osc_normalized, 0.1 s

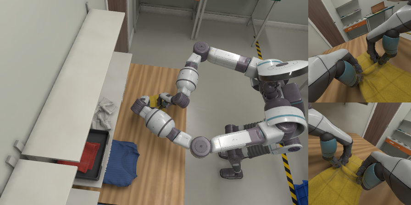R 784 -54 801, 20 4 -98, 50 -86 7, 0, tips 23 52 150, 30 72 153, 7 73 152. L 880 -22 800, -17 -8 -98, -11 99 -6, 0, tips 23 -52 151, 30 -70 153, 6 -70 152. Base. Camera 839 926 2194, 0 -59 -81, -99 -9 7

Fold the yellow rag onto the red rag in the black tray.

[0.000, 0.000, 0.000, 0.000, 0.000, 0.000, 1.00, 0.000, 0.000, 0.000, -0.002, -0.007, 0.002, 0.000, 0.000, 0.000, 0.000, 0.000, 0.000, 0.000, 0.000, 0.000, 1.00, 0.000, 0.000, 0.000, 0.000, 0.000, 0.000, 0.000, 0.000, 0.000, 0.000, 0.000, 0.000]
